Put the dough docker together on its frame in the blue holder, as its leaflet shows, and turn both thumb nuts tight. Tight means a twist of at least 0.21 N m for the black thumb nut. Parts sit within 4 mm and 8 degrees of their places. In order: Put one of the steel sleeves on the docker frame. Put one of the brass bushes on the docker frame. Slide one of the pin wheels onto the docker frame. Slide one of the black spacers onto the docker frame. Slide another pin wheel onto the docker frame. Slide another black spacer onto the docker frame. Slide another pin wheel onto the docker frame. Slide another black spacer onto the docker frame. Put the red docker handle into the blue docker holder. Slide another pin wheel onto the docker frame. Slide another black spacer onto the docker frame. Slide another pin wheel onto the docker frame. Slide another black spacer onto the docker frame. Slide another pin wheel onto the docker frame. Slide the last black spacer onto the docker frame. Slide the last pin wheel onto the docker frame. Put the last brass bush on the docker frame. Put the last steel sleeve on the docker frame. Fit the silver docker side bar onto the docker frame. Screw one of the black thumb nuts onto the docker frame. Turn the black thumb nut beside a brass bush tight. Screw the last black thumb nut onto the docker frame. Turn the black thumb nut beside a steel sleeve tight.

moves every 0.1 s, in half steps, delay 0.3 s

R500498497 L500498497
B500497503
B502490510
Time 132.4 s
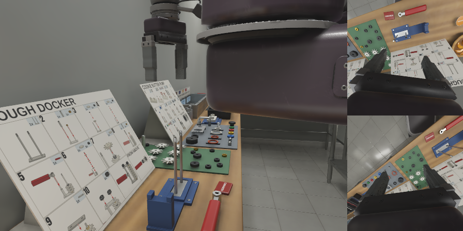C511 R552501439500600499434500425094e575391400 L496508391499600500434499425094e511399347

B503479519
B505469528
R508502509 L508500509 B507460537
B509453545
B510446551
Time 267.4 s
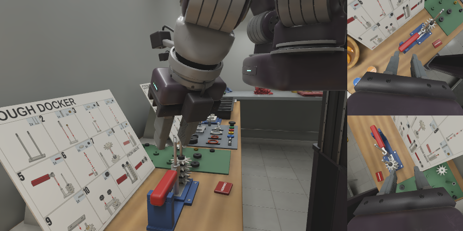C511 R495534425471585456416500554047e531418455 L499532346478584549591500541033e535422341

R427536557500520503500
R435560543500518503500
R444576530502516501500
R451584520502516501500
R459586516500516503500
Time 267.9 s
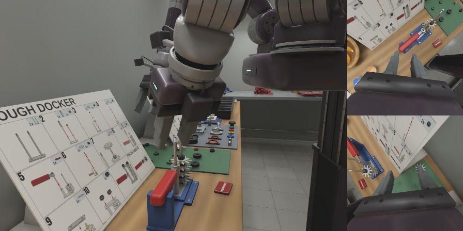C511 R474538442465585461426501567064e521425466 L499532346478585549591500541033e535422341

R467580512500516503500
R477568510502512501500
R487554507
R495536503
R499514502
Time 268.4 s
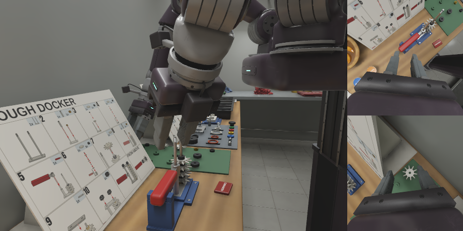C511 R461561448460585466436501577064e511448468 L499532346478585549591500541033e535422341

R502502501
hold
hold
R503516502499500502500
R503532502
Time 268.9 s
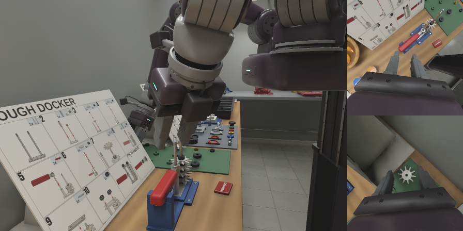C511 R459570448459585467438500578064e509456468 L499532346478585549591500541033e535422341

R503536502
R503530502
R503520502
R503510502
hold
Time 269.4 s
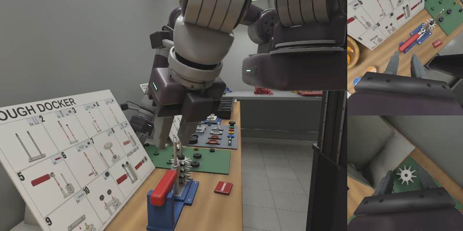C511 R459575449459585467438500578064e509462468 L499532346478585549591500541033e535422341

hold
hold
R502498501500500500478
hold
hold
hold
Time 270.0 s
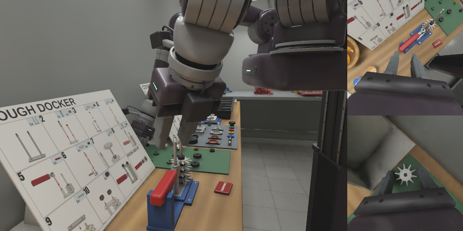C511 R459579449458585467438500578064e509465468 L499532346478585549591500541033e535422341

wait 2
R503480500
R503456500
R503432500
R506416499
R514408498500498500500
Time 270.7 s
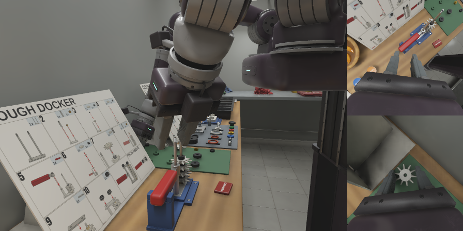C511 R459577449458585467438500578054e509463468 L499532346478585549591500541033e535422341

R527406495500496500500
R544412489498488499500
R558420482498478499500
R568432472500474497500
R573442458500474497500
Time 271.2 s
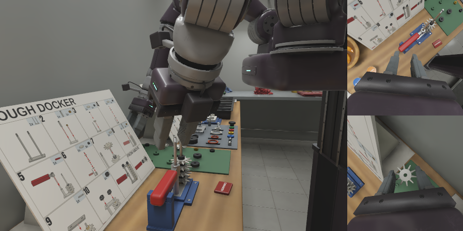C511 R462555448458585467437499578054e514442467 L499532346478585549591500541033e535422341

R570454440498474499500
R562468427498474499500
R554480415498476499500e513478451 Le502500501
R549490409498476499500
R550496410500480500500
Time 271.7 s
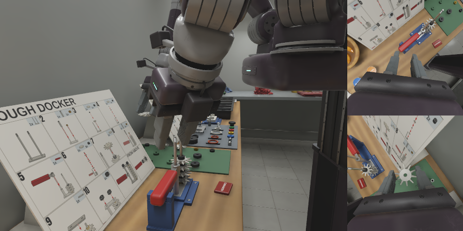C511 R479537438466585459422499563054e524424464 L499532346478585549591500541033e535422341

R555500414500486500500
R562500421
R566502429497496500500
R555506446
R538512464
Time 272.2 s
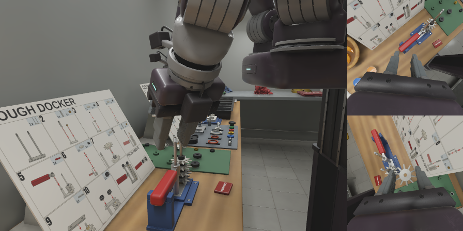C511 R493535414475585454412499547054e530420449 L499532346478585549591500541033e535422341

R520522480
R509526492
R504516498
R503504502
hold
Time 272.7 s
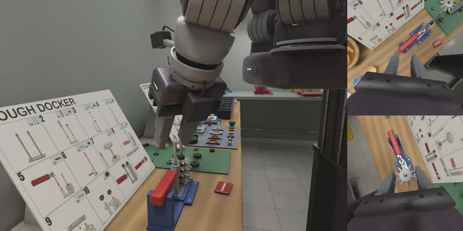C511 R504538401475585453411499546054e537423439 L499532346478585549591500541033e535422341

hold
hold
hold
R502500501
R500504503
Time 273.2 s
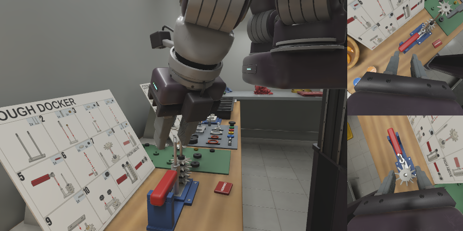C511 R505540401475585453411499546054e536425439 L499532346478585549591500541033e535422341

R500506503
R500506503
R502506501
R502508501
hold
hold
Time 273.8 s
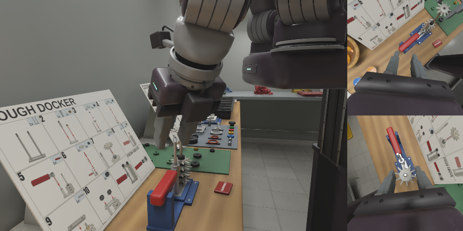C511 R504542401475585453411500546054e535426438 L499532346478585549591500541033e535422341

R503500502
hold
hold
R502498501
R502500501
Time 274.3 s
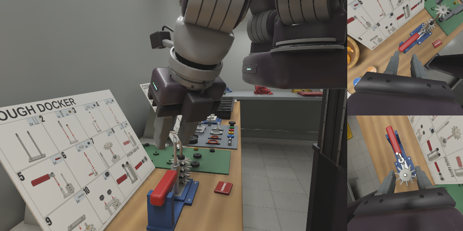C511 R504543401475585453411499546054e535428438 L499532346478585549591500541033e535422341

R502516501
R503534502
R502548501e478542486 Le502500501
R502554501
R500546503
R500534503
R503520502
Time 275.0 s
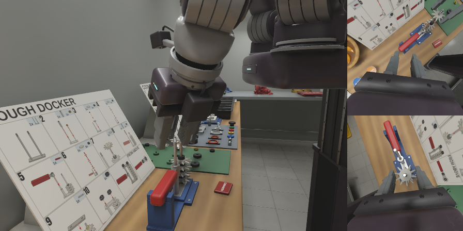C511 R504550401476585453411500546054e532434436 L499532346478585549591500541033e535422341

R503510502
hold
hold
R502498501
hold
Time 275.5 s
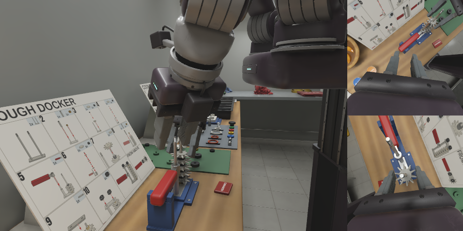C511 R504559401475585453411499546054e529442435 L499532346478585549591500541033e535422341

hold
hold
R502500501500500500510
hold
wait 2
R505492509
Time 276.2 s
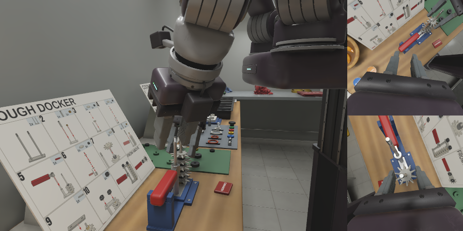C511 R504559401475585453411499546054e529442435 L499532346478585549591500541033e535422341

R516478528
R527468549
R536468571500500500497
R543480585
R545500591500502500494
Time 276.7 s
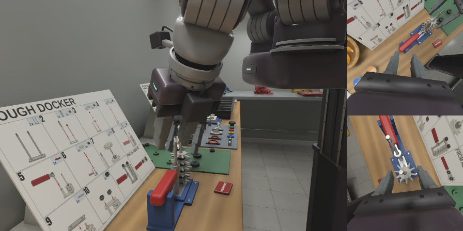C511 R506557403475585453411499546064e530440437 L499532346478585549591500541033e535422341

R546516594500502500489
R544524596501502498500
R544524596501502498494
R544524596
R546524597501502498494
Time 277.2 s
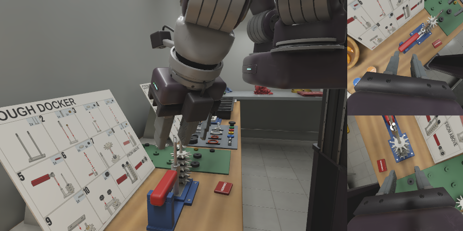C511 R516554426474584453412499547050e530436453 L499532346478584549591500541033e535422341

R547524595
R545524591502502501494
R542526586
R536532571
R522538543
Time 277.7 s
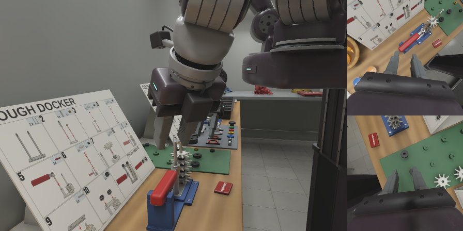C511 R528560451474584453412500548038e530444483 L499532346478584549591500541033e535422341

R511536521502500497500
R504520508
R502504501
hold
hold
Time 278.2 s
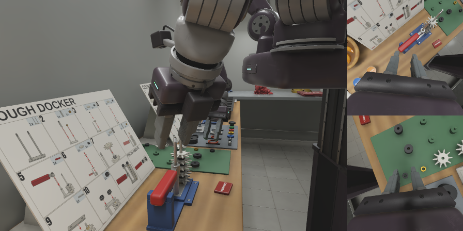C511 R535569466474584453412500548032e539453504 L500532346478585549591500541033e535422341

R507516498
R509532495
R508536496
R504532498
R503520500
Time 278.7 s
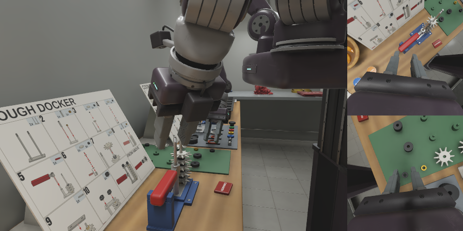C511 R535570466474585454412500548032e539455504 L499532346478585549591500541033e535422341

R502510501
hold
hold
R502498501500500500478
hold
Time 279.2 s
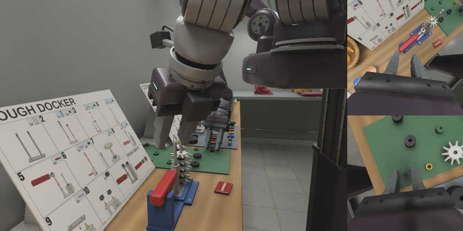C511 R537579466474585454412500548032e539463504 L499532346478585549591500541033e535422341

hold
hold
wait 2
R503478500
R501454498e496456499 Le502500501
R496430489
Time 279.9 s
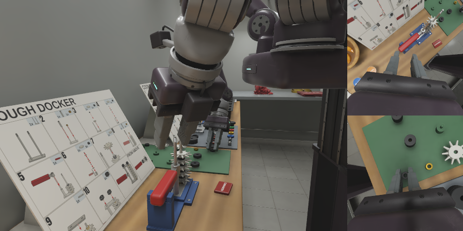C511 R537579466474585454413500548019e539463504 L499532346478585549591500541033e535422341

R490414474
R478418450
R469428430499498502500
R463436420
R460442418
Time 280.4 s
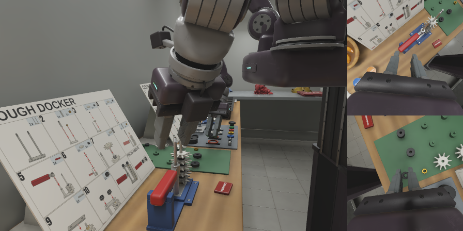C511 R535562462474585455413500549019e537448500 L499532346478585549591500541033e535422341

R460444415496498502500
R460444415
R461444416497498500500
R463444415
R460452412497498500500
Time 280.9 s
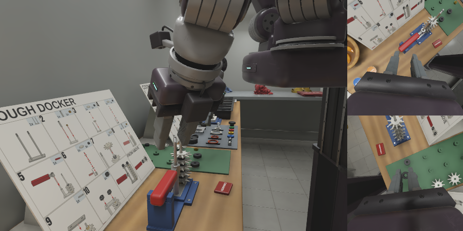C511 R524546440474585455412499548019e533430470 L499532346478585549591500541033e535422341

R456460410
R456476407497498500500
R458490408
R464500426
R475508447
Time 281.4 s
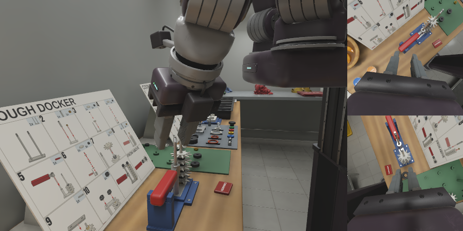C511 R512534416475585454412499547019e539417450 L499532346478585549591500541033e535422341

R487518472
R496526489
R500518497
hold
hold
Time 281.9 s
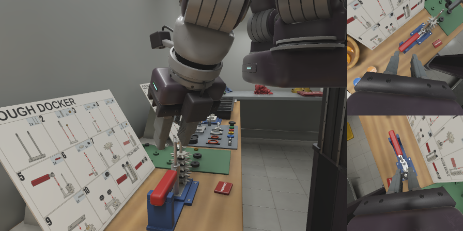C511 R505537401476585453411500546019e537421439 L499532346478585549591500541033e536422341

hold
R502502501
R502504501
R502506501
R503508502
R503508502
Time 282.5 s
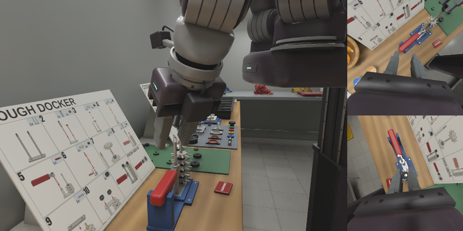C511 R504539400475585453411500546019e536424438 L499532346478585549591500541033e536422341

R502506501
hold
hold
hold
hold
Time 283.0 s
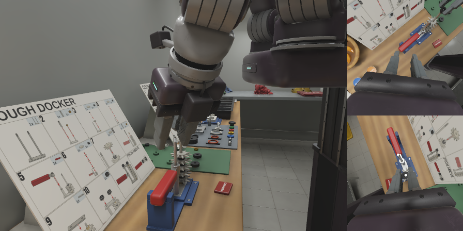C511 R504542400475585453411500546019e535426438 L499532346478585549591500541033e536422341

R502526504
R500552503
R502558501
R503550502e480546487 Le502500501
R503532502
R503516502
hold
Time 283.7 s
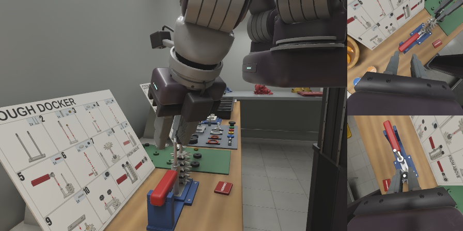C511 R504551401476585453411500546019e532434436 L499532346478585549591500541033e536422341

hold
hold
hold
hold
hold
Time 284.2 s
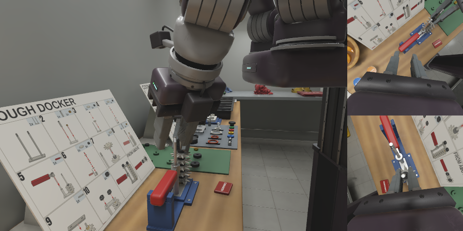C511 R504555401475585453411500546019e529438435 L499532346478585549591500541033e536422341

hold
R503498502
hold
hold
R503498502500500500510
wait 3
R509490512
R518474532
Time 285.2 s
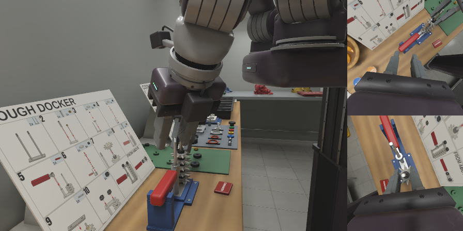C511 R505555401475585453411500546029e529438435 L499532346478585549591500541033e536422341

R524466557500498500503
R524470583
R517488598500494500506
R504510602500492500500
R494526605501490498506
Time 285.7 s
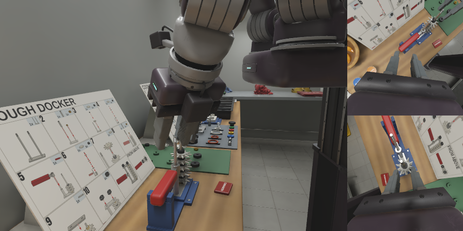C511 R508550410476585453411500545032e531433440 L499532346478584549591500541033e536422341

R491530605501490498500
R493530606502490501507
R494528608502490501500
R494528608503490500506
R493528606503492500500
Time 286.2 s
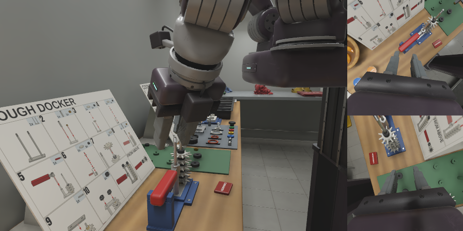C511 R508554437480585451408500538051e523435464 L499532346478584549591500541033e536422341

R494530602500492500507
R494532595500490500500
R496536573503492500500
R499540543
R500532520
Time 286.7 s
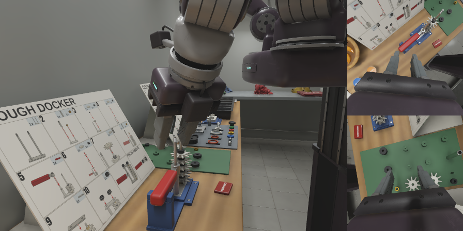C511 R506562465484584448404500529064e521443491 L499532346478585549591500541033e536422341

R502516507
hold
hold
hold
R501516498
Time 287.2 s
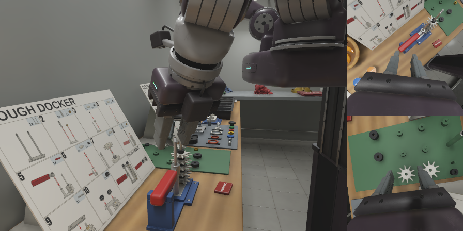C511 R506570473486585449404500527064e521452500 L499532346478585549591500541033e536422341

R502532497
R501534498
R502530501
R502520501
R503510500
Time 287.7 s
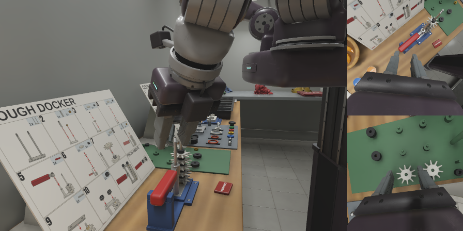C511 R506575473486585449404500527064e520455500 L499532346478585549591500541033e536422341

hold
hold
hold
R502498501500500500478
hold
hold
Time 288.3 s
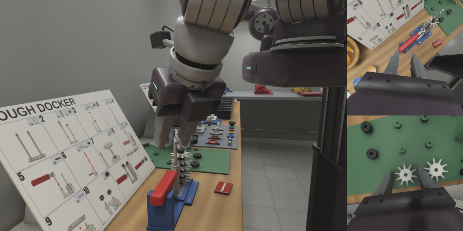C511 R506579473486585449404500527064e520460500 L499532346478585549591500541033e536422341

hold
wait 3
R500478500
R501454498
R503430487
R502416471
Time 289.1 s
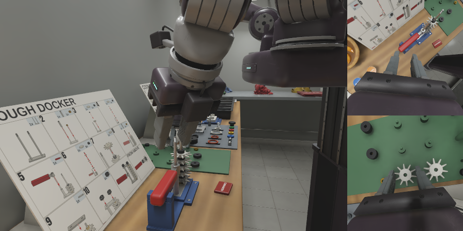C511 R506579473486585449404500527054e520460500 L499532346478585549591500541033e536422341

R504418447498504499500
R501430424497510500500
R501440412497512500500
R502444407497510500500
R501446404497510500500
